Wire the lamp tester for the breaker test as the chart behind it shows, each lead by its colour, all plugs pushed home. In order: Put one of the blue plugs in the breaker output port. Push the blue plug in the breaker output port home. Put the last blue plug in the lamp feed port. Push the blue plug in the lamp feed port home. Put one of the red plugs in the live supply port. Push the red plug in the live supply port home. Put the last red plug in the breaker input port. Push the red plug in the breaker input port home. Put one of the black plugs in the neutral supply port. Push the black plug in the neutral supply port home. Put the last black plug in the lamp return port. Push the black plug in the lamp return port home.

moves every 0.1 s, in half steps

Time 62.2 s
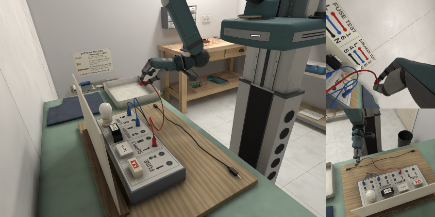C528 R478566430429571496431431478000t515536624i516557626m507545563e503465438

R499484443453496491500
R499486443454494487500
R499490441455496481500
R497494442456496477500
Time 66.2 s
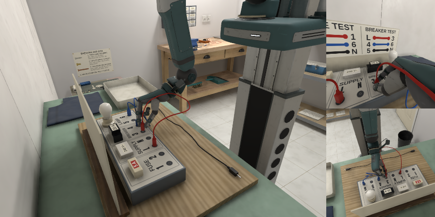C528 R478592395476577441403487522000t516537624i517558626m507545563e508470417

Rt501518493i502480492
hold
Rt501513496i502486495
R500502500t500504499i501496499
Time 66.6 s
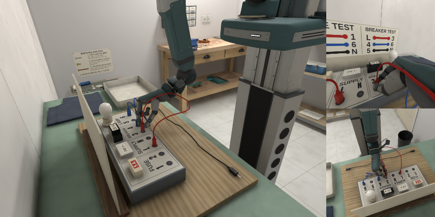C528 R478592395476577441403487522000t516536624i516558626m507545563e508470417

R500500500t500499500i501501500
R498498500t500497500i501503500
R498494500t500495500i501504500
R498486500500500498500
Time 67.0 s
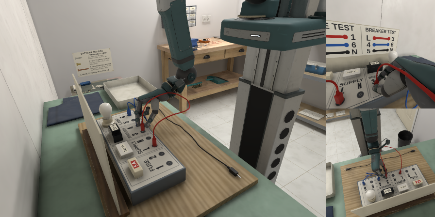C528 R478591395476577441403487522006t516532624i517562626m507545563e508469418

R498480500503500496500t500498500i500503500m500500502
R498480498503500496500i499501499m500499505
R496484497503500496500t499500500i498500499m500500506
R498492500m500500506
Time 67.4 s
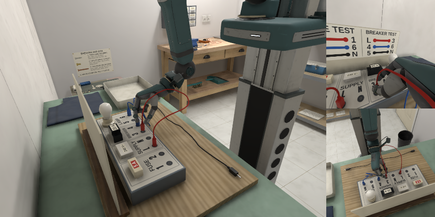C528 R477587395478579442403489522007t516531624i516563625m507544568e509464418

R500498500500500500500m500500502
Rm500500502
Rm500500502
hold
Rt500505500i500495500m500499504
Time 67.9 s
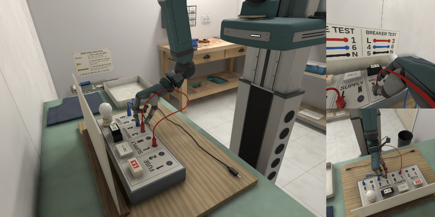C528 R478587395478579442403489522007t515531624i515563625m507544572e510463418

hold
R500502500t500505500i501495500
Rt500505500i501495500
R500502500t500504500i501495500
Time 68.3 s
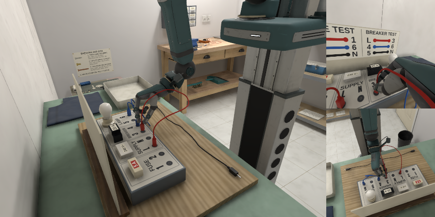C528 R478588395478579442403489522000t515537625i516557626m507543575e509464418

R500502500t500505500i500495500
Rt500503499i500497499
Rt500509497i501491497m500500498
Rt501514495i503485495m500500497
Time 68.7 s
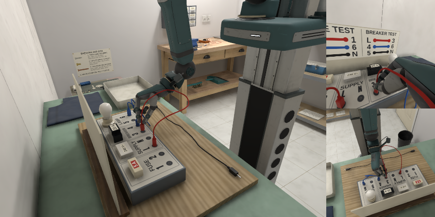C528 R478588395478579442403489522000t516539625i516555626m507543574e509464418

Rt501515495i503484495m500500497
Rt501515495m500500497
Ri502485494m500500497
R500504500m500500497
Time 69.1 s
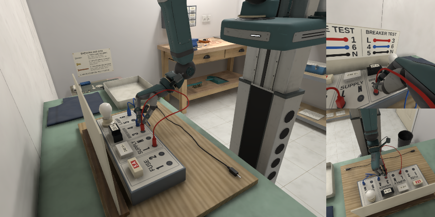C528 R478588395478579442403489522000t516539625i518554626m507543570e509464418

R500510500m500500497
R502514500
R502518500m500500497
R502522500
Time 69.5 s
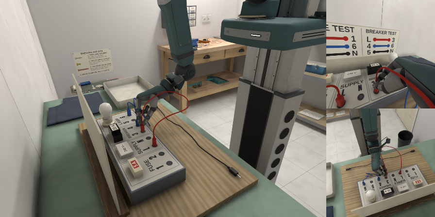C528 R478589395478578442403489522000t517540625i518555626m507543566e509465418

R502526500m500500497
R502524500
R502524502
R502524502m500501499
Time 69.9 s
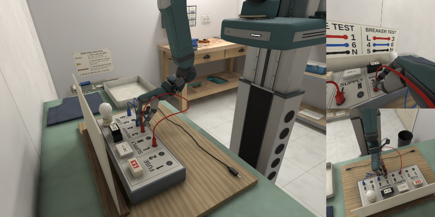C528 R478591395477578442403488522000t520541624i518557627m507543564e508468418

hold
hold
R500516500t497511496i500483494m500501500
R500510500t496502498i499491496m500500504
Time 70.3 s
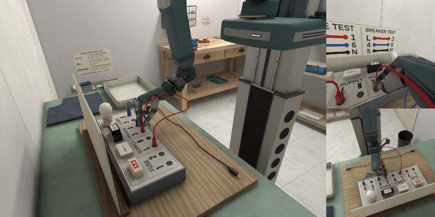C528 R478591395477578442403488522000t519541624i517557627m507545564e508468418

R500504502t496492500i498503498m500500507
R502500502t496488500i498509499m500499510
R503494505t496488501i498509499
R503484507t498492501i498507500
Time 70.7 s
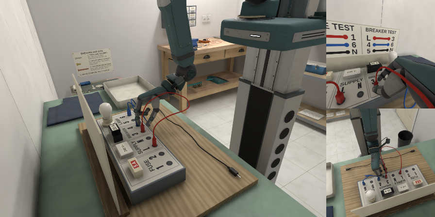C528 R479590396478579442403489522009t515530624i515564625m507543574e509466418

R504474511500502500500t500498500i500502500m499500503
R505464517500504500500
R510446524500504500500i500499500m499500500
R513434529500506500500m500500499
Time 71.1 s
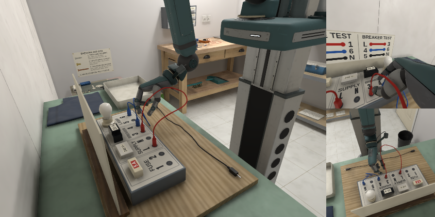C528 R480580400476579443404489525010t515529624i515565625m506543575e510458421

R511434527500506500500
R510442524500504500500
R506466513
hold
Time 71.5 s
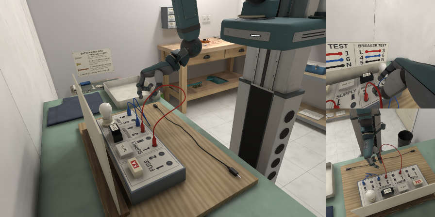C528 R482570404474579444405489527010t515529624i515565625m506543575e515446425

R500500500
hold
hold
R499494504502502492500t500497500i500502500
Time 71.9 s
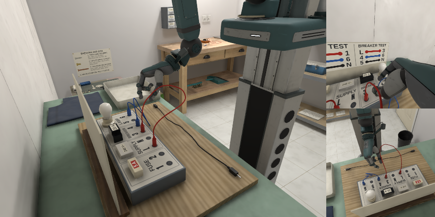C528 R482570404475579444404489528010t515529624i515565625m506543575e515446425

R500486508505502485500
R506474513508502479500
R514466511509502473500
R537470479510492471500
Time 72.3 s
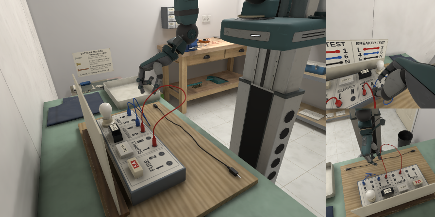C528 R485564406489585449404504528014t515526624i515567625m506543575e523434429

R562480441509482473500
R578496421507476473500
R587508419507476475500
R592516424507476477500
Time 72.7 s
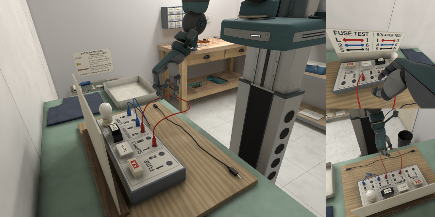C528 R503564391513588454403521513014t515526624i515567625m506543575e534426422

R596520427508476479500
R598528427505474485500
R598536427500474492500
R597546431494474499500
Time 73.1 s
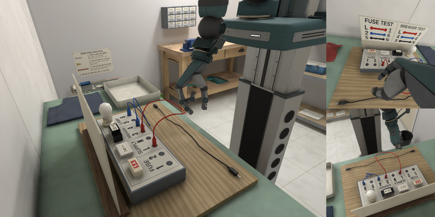C528 R524571377529587461405530495014t515526624i515567625m506543575e541429409

R594556437487476506500
R589570442480476510500
R582578447475478512500
R572578453471480513500
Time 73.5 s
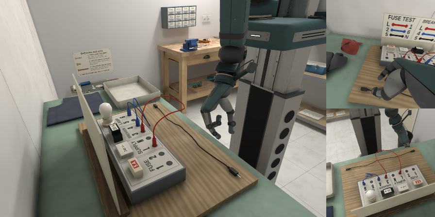C528 R541586365531583454405521475014t515526624i515567625m506543575e543447389

R562570463469484512500
R546552474467488512500
R531534486469492514500
R522524492473494511500
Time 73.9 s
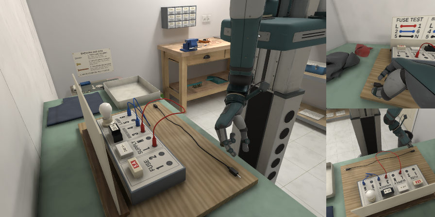C528 R550595359527574439407505464014t515526624i515567625m506543575e547473376

R515516495480496506500
R507508497
R502504500496500501500
hold
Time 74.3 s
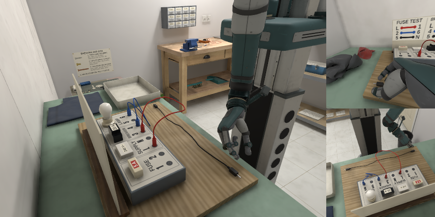C528 R551597359526571434407500463014t515526624i515567625m506543575e548481374

R500500500
hold
hold
R490508498500502500500
R481516494500504500500
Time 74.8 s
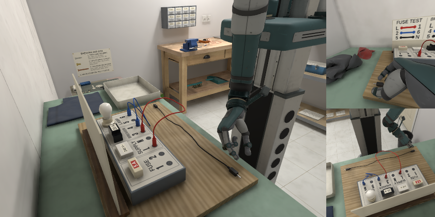C528 R550597358526571434407500463014t515526624i515567625m506543575e548482374

R473526491500506500500
R471534490500506500500
R477536493500504500500
R484532497
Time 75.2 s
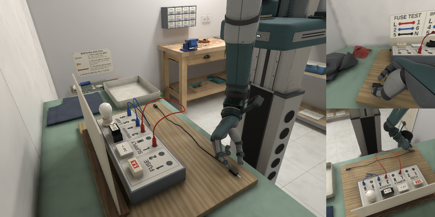C528 R545604356523571433406500467014t515526624i515567625m506543575e545487375

R492524498500502500500
R496514501
R500508502
hold
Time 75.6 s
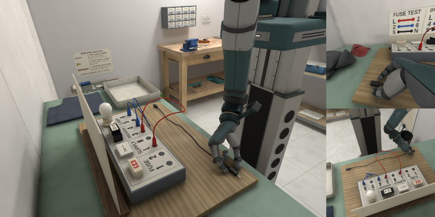C528 R544608356523570433405500468014t516526624i515567625m506543575e544490375

R500502500
hold
Rt499504500i500496500
hold
hold
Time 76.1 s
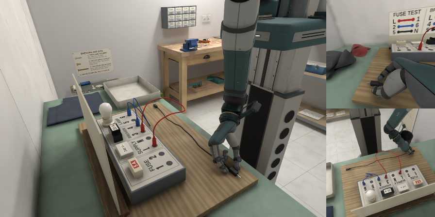C528 R544608356523570433405500468011t516529624i516565626m506543575e544490375

Rt499504500i500495500
Rt499504500i500495500
Rt499504500i500494500
Rt499504500i500492499
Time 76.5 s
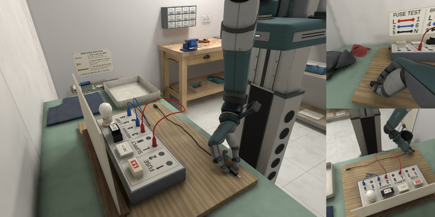C528 R544608356522570433405500468005t516532624i516563626m506543575e544490375

Rt499504500i500492499
Rt499504500i501492499
Rt499502499i500497499
Rt500508497i502491496m500500498
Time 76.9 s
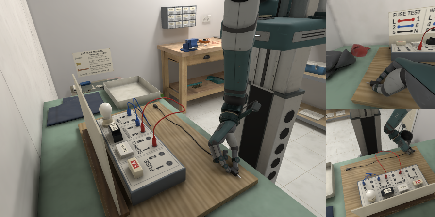C528 R544608356523570433405500468002t516534625i516558626m506543574e544490375

Rt500513495i502486494m500500497
Rt501516494i503485494m500500497
Rt500515495m500500497
Rm500500497
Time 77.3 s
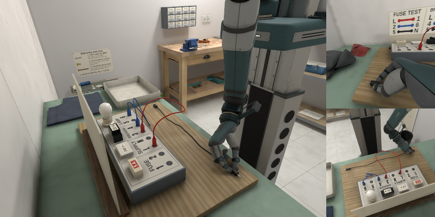C528 R544608356523571433405500468000t517535624i517556625m506544571e544490375

Rm500500497
Rm500500497
R498498500
R500482500499498504500m500500497
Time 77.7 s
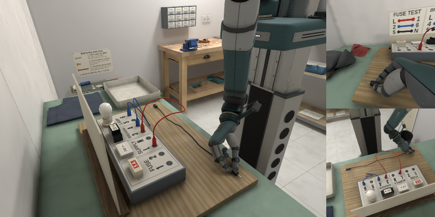C528 R544607356523571433405500468000t516535624i517556625m506544567e544490375

R500460500498494510500t501512496i501488496m500500497
R502434502495492517500t501507498i500493498m500500497
R500416502493490523500t501506498i500494498
R493404505492488531500i501493498m500501498
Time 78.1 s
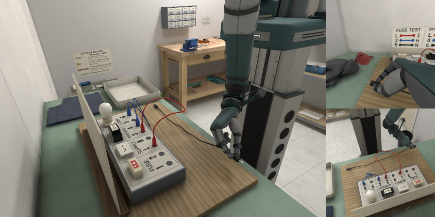C528 R544592356517571432409485462001t516534624i516557625m506544564e544481376

R484402507492490539500t500509498i501491497
R475416513493492546500t501511497i502490497
R466430518497494548500t501512496i502489496
R459446521501498549500t501513495i502487495
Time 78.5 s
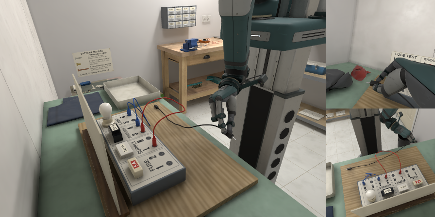C528 R537575360496572430422455458001t516535624i517557626m506545563e541471379

R455456522507500548500t501515495i502485494
R451464523514502545500
R446468524520504545500
R444474526522504543500
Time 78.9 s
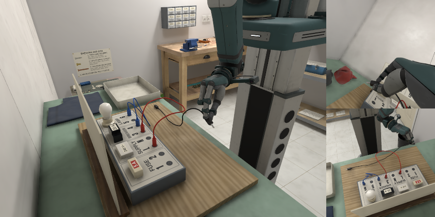C528 R525567365470574439440436452001t516535624i516556625m506545563e535466385

R444478526525504541500
R444482526527506540500
R442486525527506540500
R442490525532506537500
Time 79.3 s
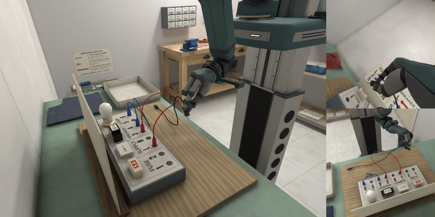C528 R512563371446571456459431440001t516535624i516556625m506545563e529462392

R440492525537506530500
R440496525540504524500t501510497i502491497
R440500525543504521500t501508497i501492497
R440500525546502515500t501510497i501491497
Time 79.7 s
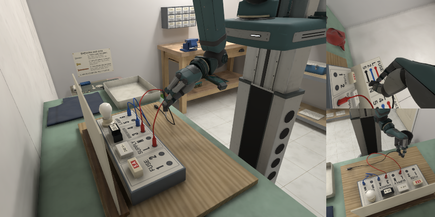C528 R498563377432571479468447422001t516535624i516557625m506545563e526454399

R441502523549500511500t501512496i502489496
R445510522549496508500t501513496i502487495
R451522521548494503500t501515495i502486494
R465550514545490499500
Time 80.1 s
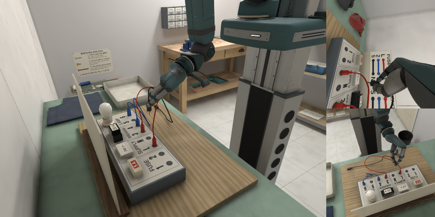C528 R486567382429570502474477406001t517535624i516556625m506545563e526446406

R480576508539488497500
R491582502525492497500
R498574500509496498500
R502554500
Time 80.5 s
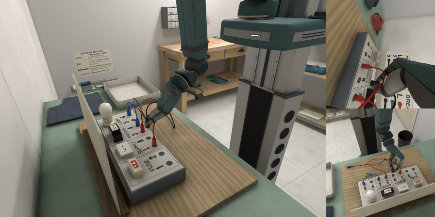C528 R485584383430570510479492403001t517535624i516556625m506545563e521456404

R502532500500500500500t500512496i502488496
R502514500t499507498i501492498
Rt499506498i501494498
R500500500i501493498
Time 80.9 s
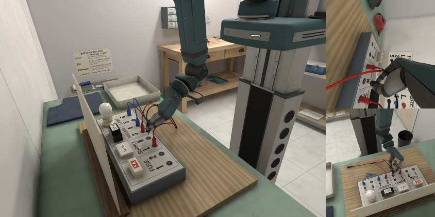C528 R485586383430570509479492403001t516534624i516557625m506545563e519461403

hold
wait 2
R500500500
R500502500
R500506500496502499500
